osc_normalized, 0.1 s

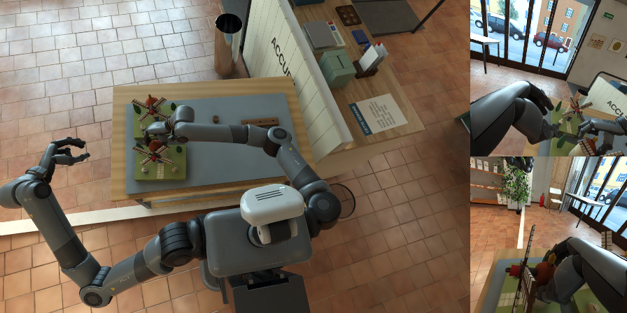R 478 309 175, -34 21 -92, 51 86 0, 50, tips 17 13 124, 26 79 125, 6 79 125, -14 42 56. L 410 517 354, 31 -72 -62, -92 -40 0, 28, tips 17 -25 123, 26 -69 125, 6 -69 124, -13 -40 67. Base. Camera 32 136 1184, 33 -14 -93, -15 -98 10

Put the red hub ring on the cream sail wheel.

[0.001, 0.000, -0.012, -0.005, 0.005, 0.000, 0.27, 0.000, 0.000, 0.000, 0.000, 0.000, 0.000, 0.000, 0.000, 0.000, 0.000, 0.000, 0.000, 0.000, 0.000, 0.000, 0.000, 0.000, 0.000, 0.43, 0.000, 0.000, 0.000, 0.000, 0.000, 0.000, 0.000, 0.000, 0.000, 0.000, 0.000, 0.000, 0.000, 0.000, 0.000]
